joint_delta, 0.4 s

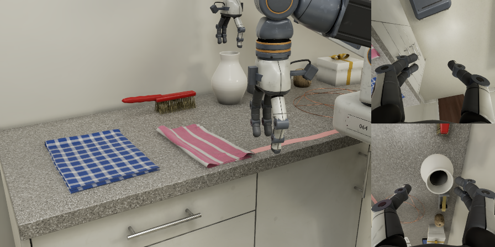R joints 83 108 223 0 -107 5, 132 -782 1147, 1 -2 -100, 4 -100 2, 88, tips 0 -54 146, 12 51 147, -12 52 147. L joints -29 106 127 0 -106 -82, 513 -82 1099, 0 0 -100, 35 94 0, 60, tips 0 39 145, 12 -38 147, -12 -38 147. Torso joints 684. Camera 978 480 1390, -43 -83 -35, -88 47 -3

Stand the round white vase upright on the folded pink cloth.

R509493523501493491504t500498500i500502500m500502500 L500500500500500500499t500499501i500500500m500500500
